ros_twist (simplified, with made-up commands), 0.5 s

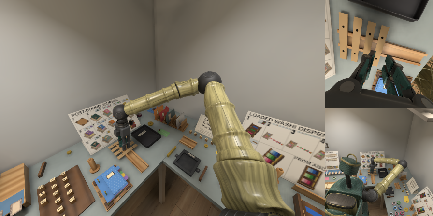R 664 -67 90, -6 10 -99, -95 -31 3, 29. Base. Head -29 30. Camera 129 -44 635, 76 -42 -50, -49 -87 0

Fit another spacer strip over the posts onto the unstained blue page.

twist: {linear: {x: 0.004, y: 0.002, z: -0.026}, angular: {x: -0.02, y: -0.05, z: 0.05}}
gripper: {position: 0.029}
cmd_vel: {linear: {x: 0.000, y: 0.000}, angular: {z: 0.000}}
head: {pan: 0.00, tilt: 0.00}
